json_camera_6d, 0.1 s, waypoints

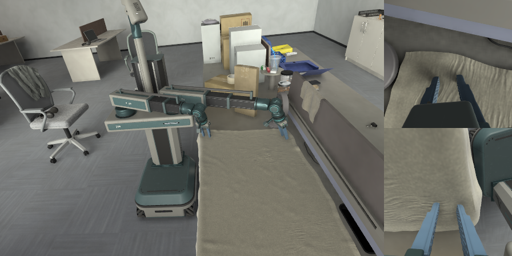R 94 45 1481, 24 61 76, -92 -12 38, 30. L 556 46 1386, 44 71 56, 27 49 -83, 31. Camera 848, -10 -84 -53
{"right": {"position": [0.094, 0.045, 1.481], "rotation": [-0.322, 0.783, -0.532, -0.917, -0.118, 0.381], "gripper": 0.030}, "left": {"position": [0.556, 0.046, 1.386], "rotation": [0.859, -0.512, -0.022, 0.270, 0.489, -0.830], "gripper": 0.031}}

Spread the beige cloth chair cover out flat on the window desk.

{"right": {"position": [0.094, 0.046, 1.482], "rotation": [-0.326, 0.775, -0.542, -0.917, -0.120, 0.380], "gripper": 0.030}, "left": {"position": [0.556, 0.047, 1.386], "rotation": [0.858, -0.513, -0.023, 0.270, 0.490, -0.829], "gripper": 0.031}}
